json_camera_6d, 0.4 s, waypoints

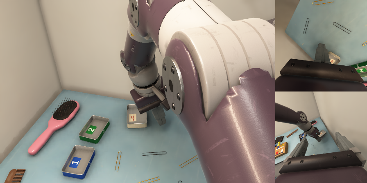R 190 -93 645, -73 16 67, 54 -47 70, 94. L 63 76 797, 28 69 66, -91 42 -5, 0. Camera 1404, -5 -79 -61
{"right": {"position": [0.190, -0.093, 0.645], "rotation": [-0.423, -0.870, -0.251, 0.540, -0.465, 0.701], "gripper": 0.094}, "left": {"position": [0.063, 0.076, 0.797], "rotation": [0.317, 0.583, -0.748, -0.905, 0.422, -0.055], "gripper": 0.000}}

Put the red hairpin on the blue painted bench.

{"right": {"position": [0.189, -0.092, 0.645], "rotation": [-0.424, -0.870, -0.251, 0.541, -0.465, 0.701], "gripper": 0.094}, "left": {"position": [0.088, 0.107, 0.804], "rotation": [0.439, 0.531, -0.725, -0.814, 0.576, -0.071], "gripper": 0.000}}
